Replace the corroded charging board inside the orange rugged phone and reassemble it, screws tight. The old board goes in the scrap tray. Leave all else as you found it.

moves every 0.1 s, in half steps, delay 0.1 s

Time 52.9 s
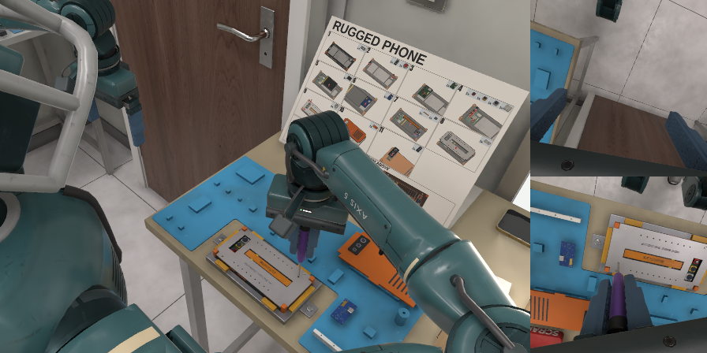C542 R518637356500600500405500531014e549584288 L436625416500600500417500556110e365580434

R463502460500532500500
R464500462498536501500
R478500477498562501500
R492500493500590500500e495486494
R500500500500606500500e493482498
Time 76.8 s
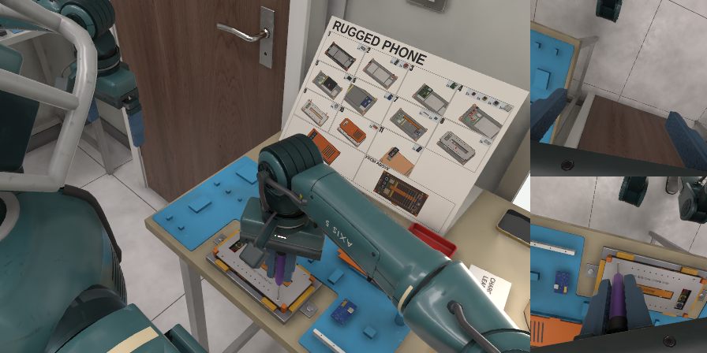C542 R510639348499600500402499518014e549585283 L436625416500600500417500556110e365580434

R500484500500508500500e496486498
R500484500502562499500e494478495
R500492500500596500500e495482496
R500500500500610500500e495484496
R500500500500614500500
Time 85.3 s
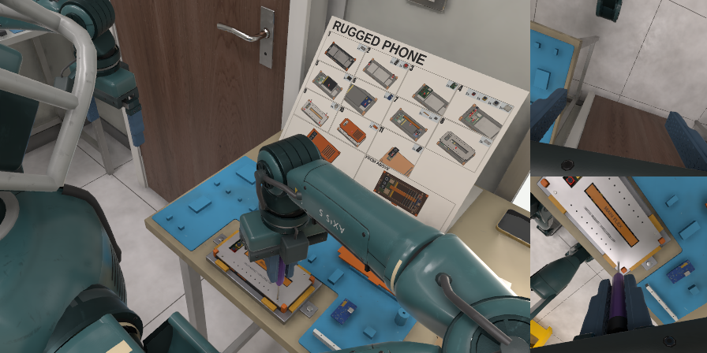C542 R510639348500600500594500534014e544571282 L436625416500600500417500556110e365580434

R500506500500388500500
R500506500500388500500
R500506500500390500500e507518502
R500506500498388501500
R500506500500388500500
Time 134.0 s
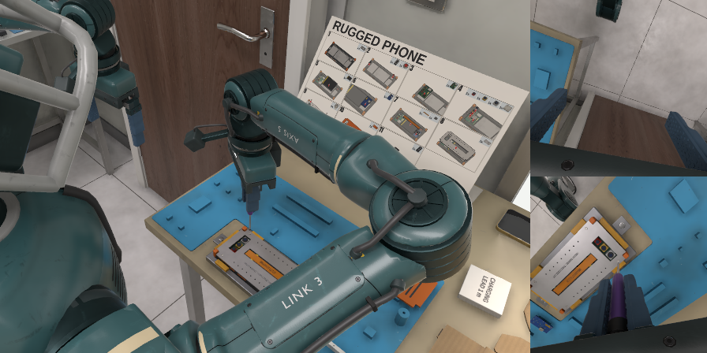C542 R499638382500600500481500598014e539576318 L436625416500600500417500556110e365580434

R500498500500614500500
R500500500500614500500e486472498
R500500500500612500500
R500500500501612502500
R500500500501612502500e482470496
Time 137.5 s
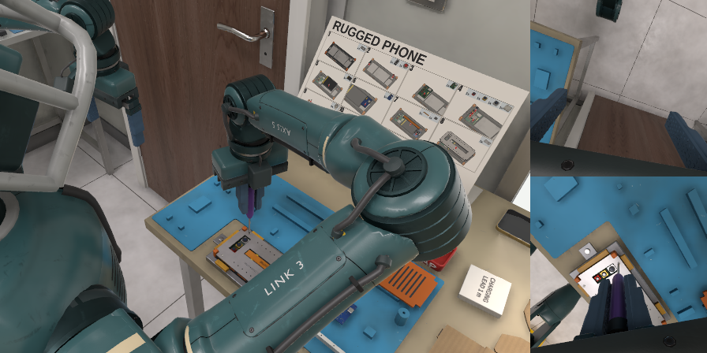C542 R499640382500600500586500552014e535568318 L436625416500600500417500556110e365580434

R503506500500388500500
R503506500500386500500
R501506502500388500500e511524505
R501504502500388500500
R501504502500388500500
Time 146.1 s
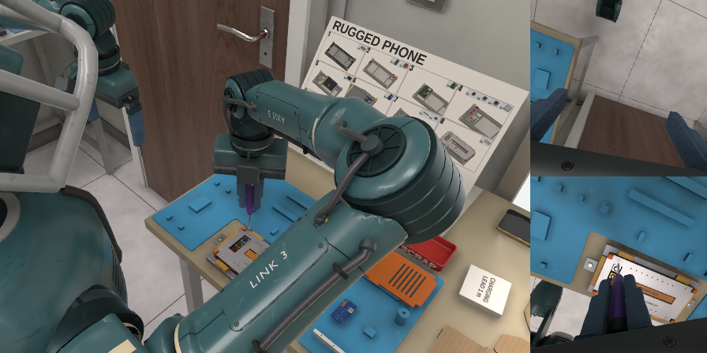C542 R499638382499600499598500479014e530561317 L436625416500600500417500556110e365580434

R500500500500614500500
R500500500500612500500
R500500500500612500500e460464502
R499502498500612500500
R500502500499606498500
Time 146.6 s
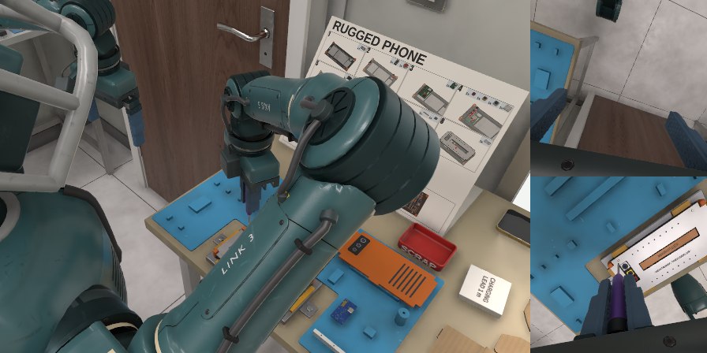C542 R499638382499600500532500405014e521552317 L436625416500600500417500556110e365580434

R500500500500570500500
hold
R500500500500504500500
hold
R500500500500494500500
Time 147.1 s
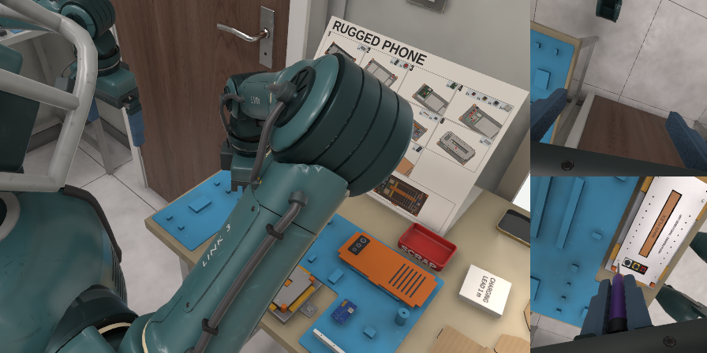C542 R499638382500600500491500400014e515548317 L436625416500600500417500556110e365580434

R502500499500470500500
R502502499500444500500
R501508502500442500500
R501512502500456500500
R500512500500476500500
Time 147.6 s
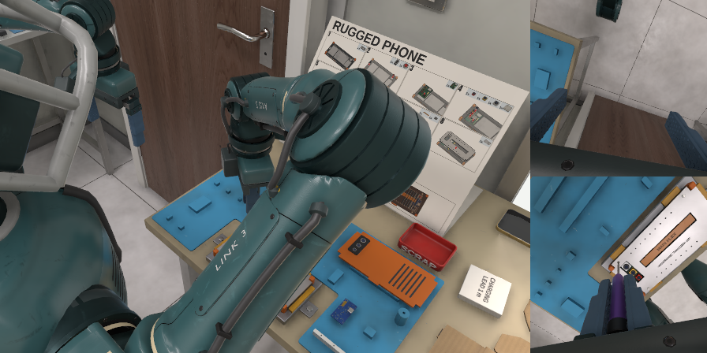C542 R499639382500600500526500403014e519551317 L436625416500600500417500556110e365580434

R502510499
hold
hold
R500506500498456501500
R499506498500410500500
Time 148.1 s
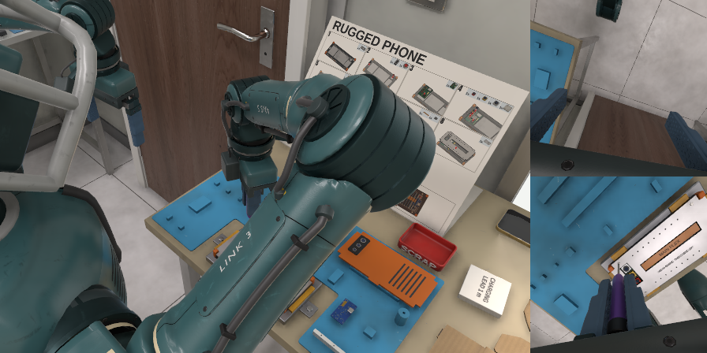C542 R499640382500600500536500407014e521552318 L436625416500600500417500556110e365580434

R500506500500390500500e531532502
R500506500499388498500
R500506500499388498500
R500506500500388500500
R502506499498386501500e526532501
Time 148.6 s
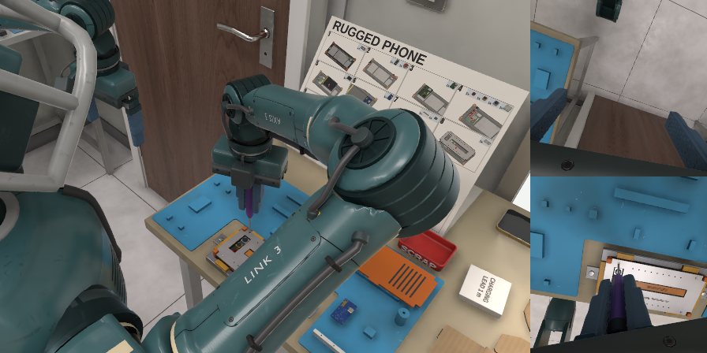C542 R499640382500600500595499469014e528560318 L436625416500600500417500556110e365580434

R500504500498386501500
R500504500500388500500
R500504500500388500500
R502504499500388500500e517528503
R502504499500388500500
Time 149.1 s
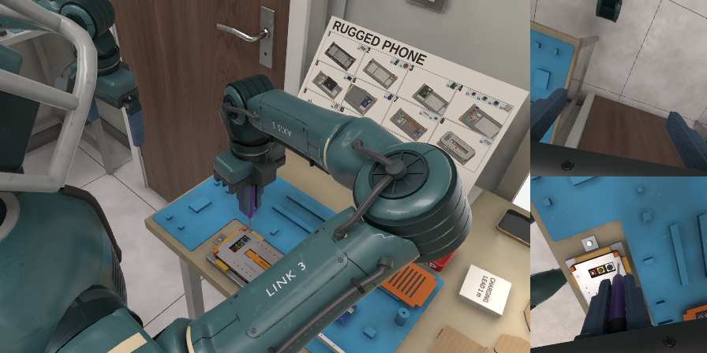C542 R499640382500600500569500573014e535568318 L436625416500600500417500556110e365580434

R502504499500388500500
R500504500499388498500e511526505
R500504500499386498500
R500504500499386498500
R500504500500388500500e511526505
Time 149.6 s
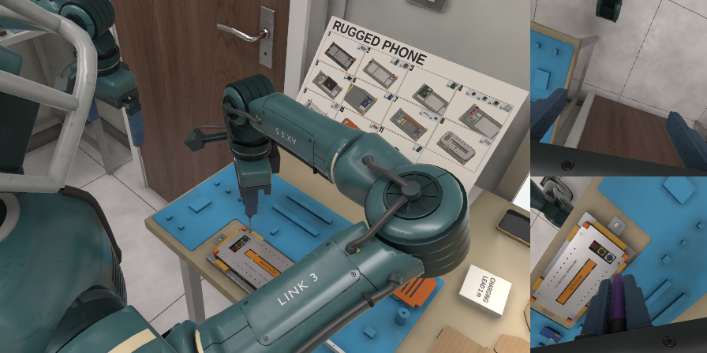C542 R499640382500600500473500596014e538575319 L436625416500600500417500556110e365580434

R500504500500388500500
R500504500500386500500e507520502
R500504500498386501500
R500504500498388501500
R500502500500398500500e505518504
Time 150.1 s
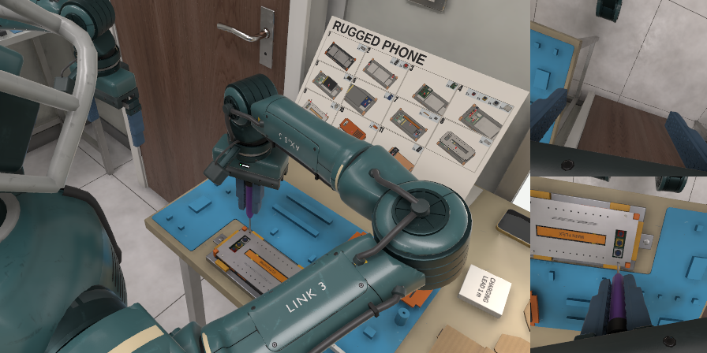C542 R499640382500600500404500527014e540581319 L436625416500600500417500556110e365580434

R500492500500450500500
R500484500500508500500
R500484500500560500500
R500494500500592500500
R500498500500606500500e492476496
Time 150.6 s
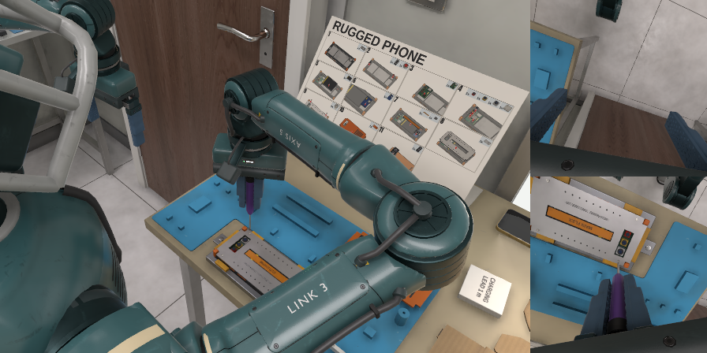C542 R499638382500600500402500522014e540581319 L436625416500600500417500556110e365580434

R500500500500608500500
R500500500500608500500
R500500500500610500500e492474493
R500500500501608502500
R500500500500608500500
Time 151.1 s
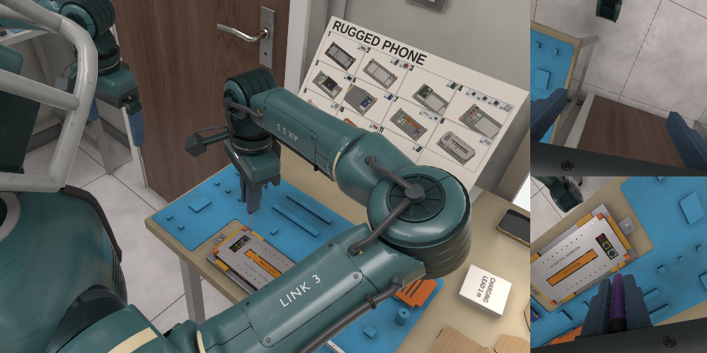C542 R499638382500600500456500590014e538575319 L436625416500600500417500556110e365580434

R500500500500608500500e488474497
R500500500500608500500
R499498498500610500500
R500500500500608500500e482470496
R500500500500608500500
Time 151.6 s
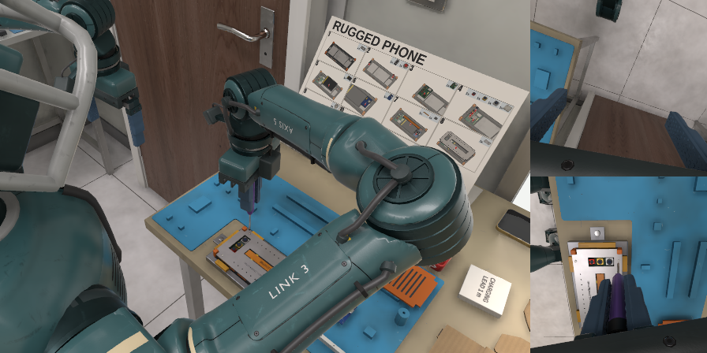C542 R499638382500600499559501581014e535569318 L436625416500600500417500556110e365580434

R500500500500610500500
R500500500500610500500
R500500500500608500500e476468498
R500500500500608500500
R500498500500608500500
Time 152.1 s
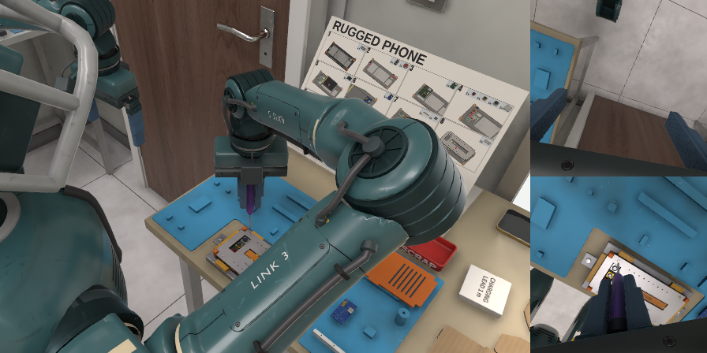C542 R499638382500600499600500495014e530561317 L436625416500600500417500556110e365580434

R500500500500610500500
R500500500500608500500e466464500
R500500500500608500500
R500500500499608498500
R499500498499608498500
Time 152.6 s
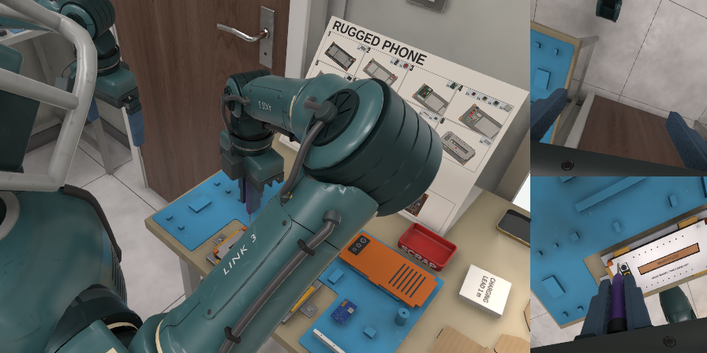C542 R499638382499600500549500413014e522552317 L436625416500600500417500556110e365580434

R500500500500608500500e468478501
R500502500500610500500e480488500
R502502499500600500500e494496499
R500500500500564500500
R500500500500524500500
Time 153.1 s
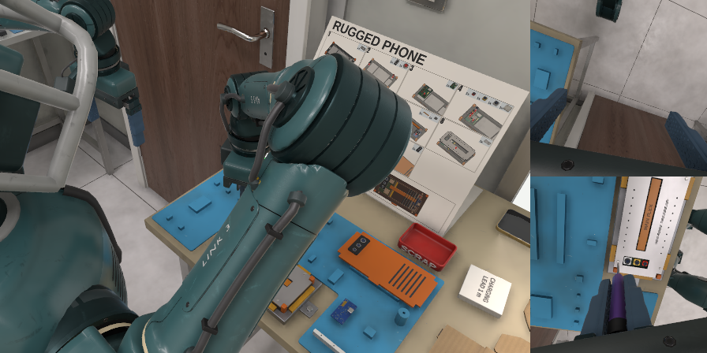C542 R499638382500600499459499409014e515548317 L436625416500600500417500556110e365580434

hold
hold
R500500500500496500500
R500500500500492500500
R500506500500480500500
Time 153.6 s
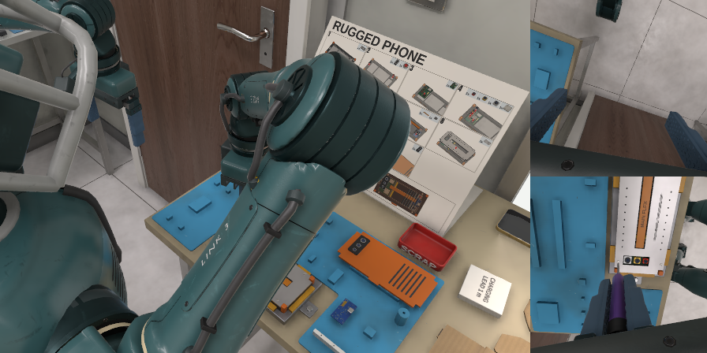C542 R499638382500600499456499410014e515547318 L436625416500600500417500556110e365580434

R500514500500470500500
R500514500500478500500
R500510500500484500500
R500506500500456500500
R500506500500418500500
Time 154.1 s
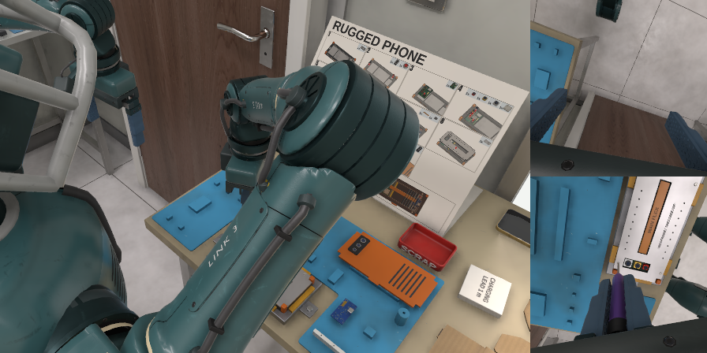C542 R499640382500600499476499403014e517549318 L436625416500600500417500556110e365580434

R500506500500396500500
R500506500500392500500
R500506500498390501500
R502506499500392503500
R502506499500390503500
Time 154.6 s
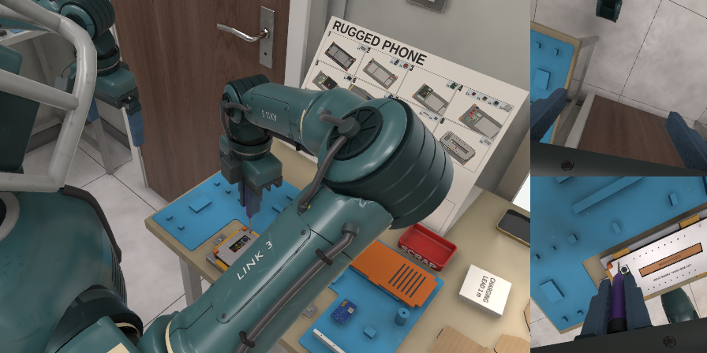C542 R499640382500600499556499417014e526557318 L436625416500600500417500556110e365580434

R502506499500390500500e526530501
R500506500500392500500
R500506500500392500500
R500506500500390500500
R500506500500390500500e517528503
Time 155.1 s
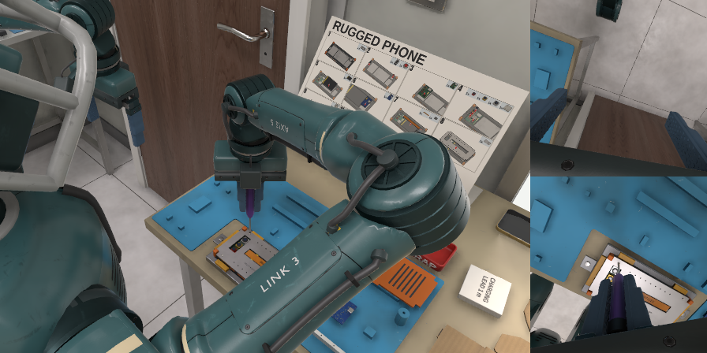C542 R499640382500600500600500501014e533565318 L436625416500600500417500556110e365580434

R500506500500392500500
R502506499500392500500
R502506499498390501500
R503506500498390501500e511526505
R500506500499392498500
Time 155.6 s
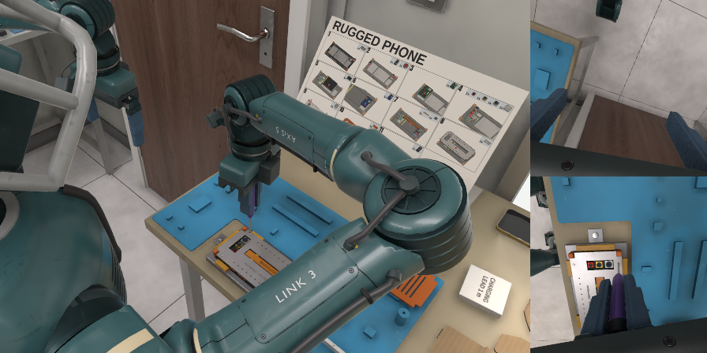C542 R499640382500600500553500585014e537573318 L436625416500600500417500556110e365580434

R500504500499392498500
R500504500500390500500
R502504499498390501500e508520501
R502504499500392500500
R500504500499392498500
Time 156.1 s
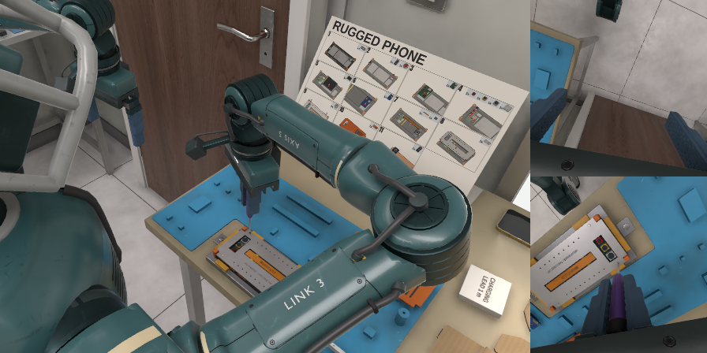C542 R499640382499600500451500587014e540579319 L436625416500600500417500556110e365580434

R500504500499390498500
R500504500500390500500e505520504
R502504499500392500500
R503502500500402500500
R501494502500450500500
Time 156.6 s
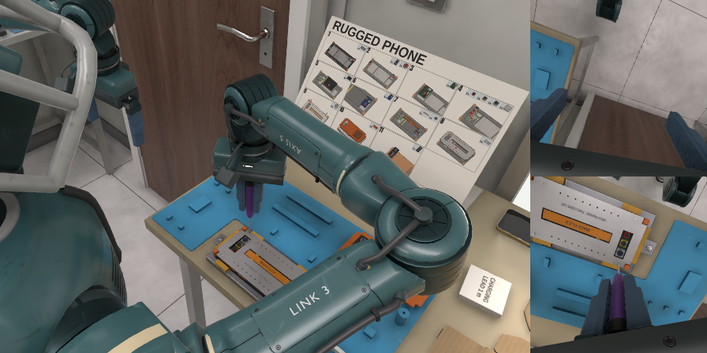C542 R499640382500600500401500517014e541584320 L436625416500600500417500556110e365580434

R500484500500508500500
R499484498500558500500e493476498
R500492500500588500500e494474495
R501500502500602500500e493478498
R500500500500604500500
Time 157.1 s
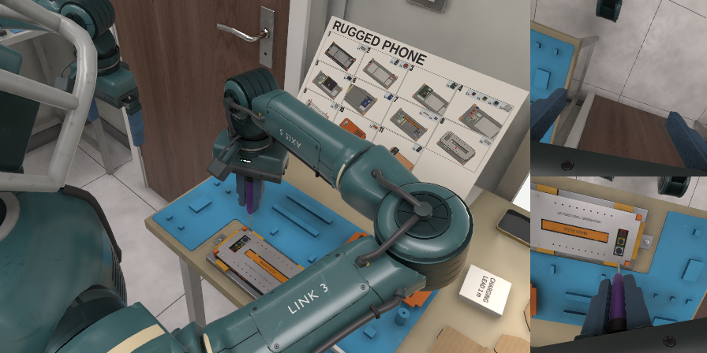C542 R499638382500600500408500540014e541582319 L436625416500600500417500556110e365580434

R500500500500604500500
R500500500500606500500
R502500499500604500500e491474494
R500498500501604502500
R500500500501606502500
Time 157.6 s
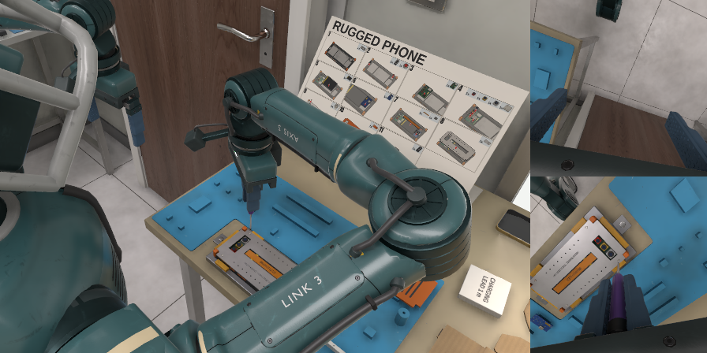C542 R499638382500600500480500598014e539576319 L436625416500600500417500556110e365580434

R500502500500604500500
R500500500500604500500e486474498
R500500500500604500500
R500500500500606500500
R500500500500606500500e486474498
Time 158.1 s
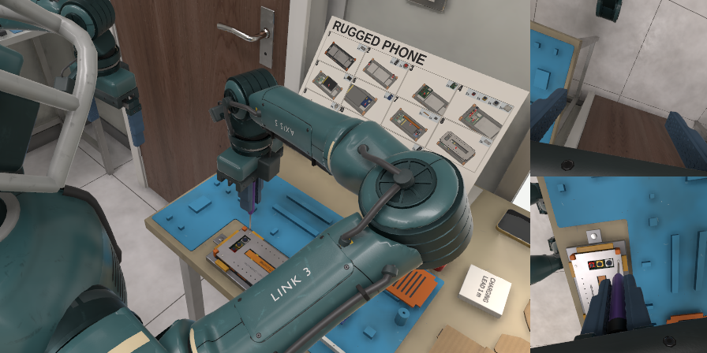C542 R499638382500600500568500573014e536570318 L436625416500600500417500556110e365580434

R500500500500604500500
R500502500500596500500
R500502500500562500500
R500500500500524500500
hold
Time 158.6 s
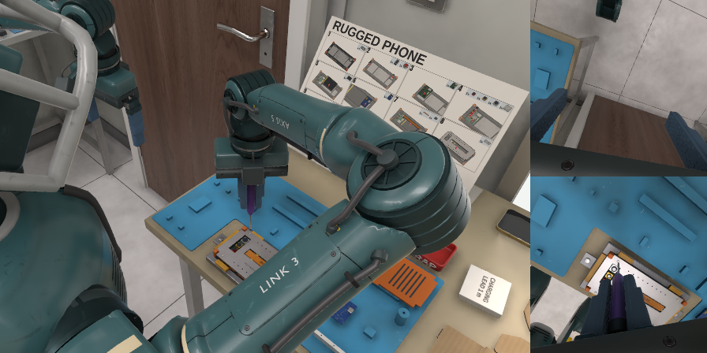C542 R499638382500600500600500506014e533565318 L436625416500600500417500556110e365580434

hold
R500500500500506500500e494492499
R499502498500514500500
R499506498500526500500
R500512500500530500500
R500512500500522500500
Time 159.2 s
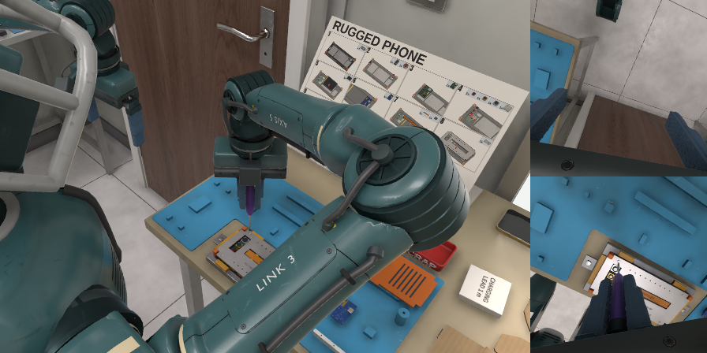C542 R499639382500600500600500496014e532563317 L436625416500600500417500556110e365580434

R500510500500502500500
R500506500500456500500
R500504500500414500500
R500504500500392500500e518528501
R500504500500388500500
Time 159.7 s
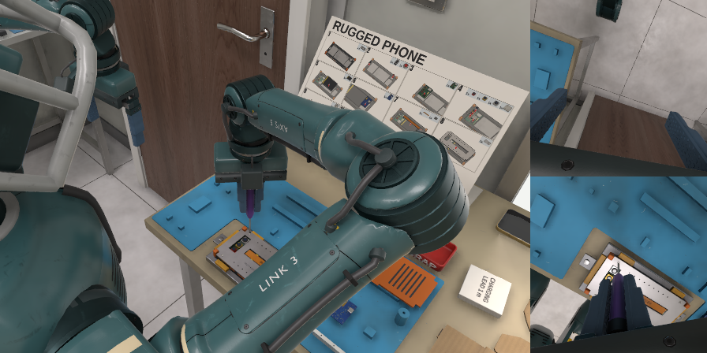C542 R499640382500600500599500517014e533566318 L436625416500600500417500556110e365580434

R500504500500390500500
R500502500498388501500e517528500
R502502499498388501500
R500502500500388500500
R500502500500388500500e511524502
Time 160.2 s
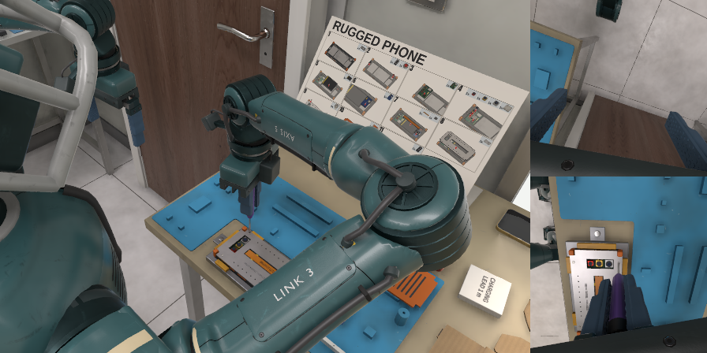C542 R499640382500600500547500588014e537573319 L436625416500600500417500556110e365580434

R500502500500388500500
R501502502500390500500
R501502502500388500500e508522504
R500502500500390500500
R500500500500400500500
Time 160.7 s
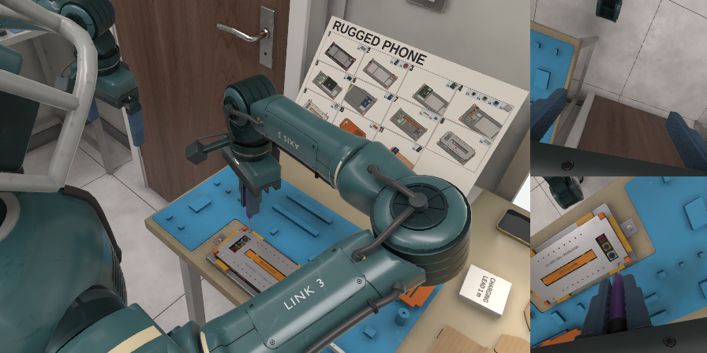C542 R499640382500600500442500581014e540579319 L436625416500600500417500556110e365580434

R500492500500450500500
R500482500500500500500
R500484500500516500500
hold
hold
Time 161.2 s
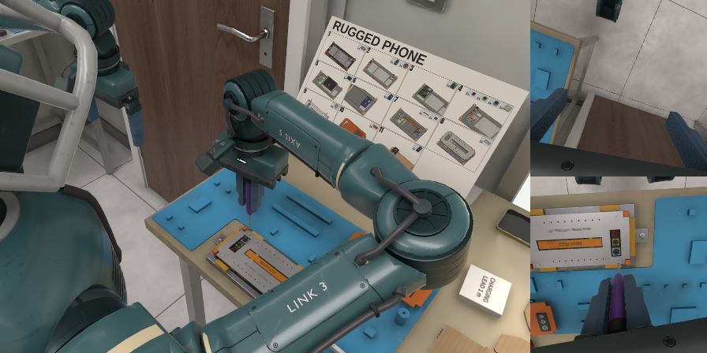C542 R499638382500600500416500555014e540580319 L436625416500600500417500556110e365580434

R500500500500502500500
hold
hold
R500500500500544500500e494486499
R500500500500590500500
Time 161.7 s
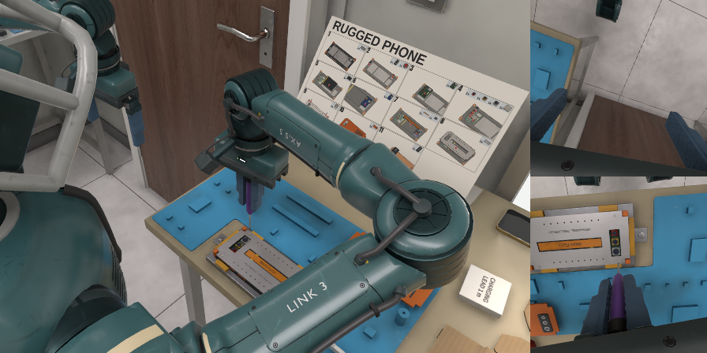C542 R499638382500600500417500556014e540580319 L436625416500600500417500556110e365580434

R500498500500610500500
R503498498500606500500e491476494
R515494489500574500500
R530488480500538500500
R551492468500526500500
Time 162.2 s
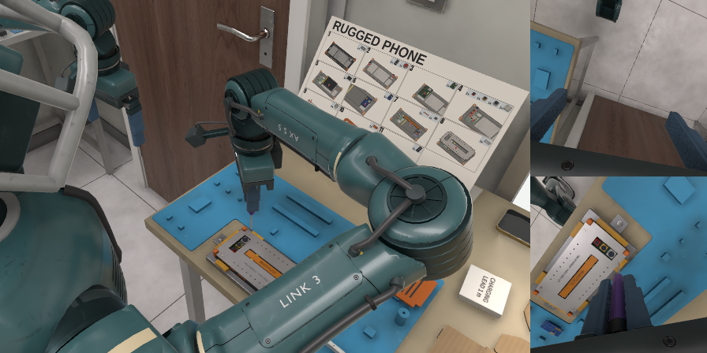C542 R500637381500600500485500599014e539575317 L436625416500600500417500556110e365580434

R567496456500528500500
R581500448500534500500
R588500443500536500500e525508415
R591500441498538501500e519508414
R591498441500538500500
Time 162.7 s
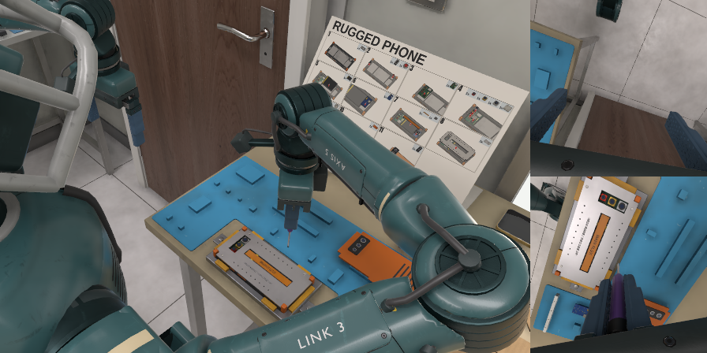C542 R518636370500600500513500599014e545577299 L436625416500600500417500556110e365580434

R589500442499538498500
R589500442499538498500
R589500442499538498500
R591500441500538500500e498516437
R588500443500536500500
